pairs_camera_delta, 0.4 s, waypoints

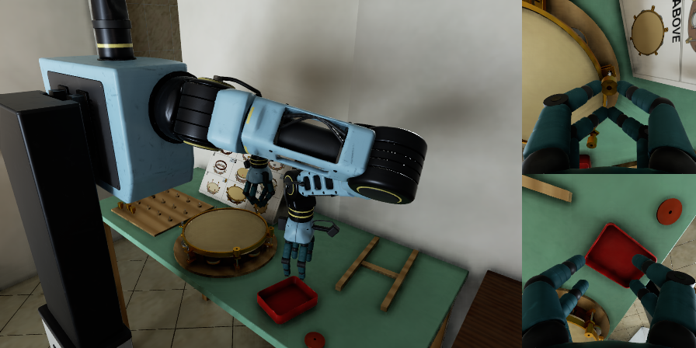R 93 224 868, 0 93 38, -33 36 -87, 56, tips 19 -36 131, 19 36 131, -19 35 131, -19 -36 131. L -6 96 1189, 0 92 38, 85 -20 49, 14, tips 19 15 131, 19 -15 131, -19 -7 128, -19 4 127. Base. Camera 651, 0 -92 -38

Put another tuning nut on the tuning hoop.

R: position x=+0 y=+0 z=+0 grip=-1 thumb thumb_x=+0 thumb_y=+0 thumb_z=+0 index index_x=+0 index_y=+0 index_z=+0 middle middle_x=+0 middle_y=+0 middle_z=+0 ring ring_x=+0 ring_y=+0 ring_z=+0 | L: position x=+0 y=+12 z=+5 grip=-14 thumb thumb_x=+0 thumb_y=-12 thumb_z=-5 index index_x=+0 index_y=+21 index_z=-10 middle middle_x=+0 middle_y=+8 middle_z=-4 ring ring_x=+0 ring_y=-8 ring_z=-4 | base forward=+0 left=+0 turn_left=+0.0
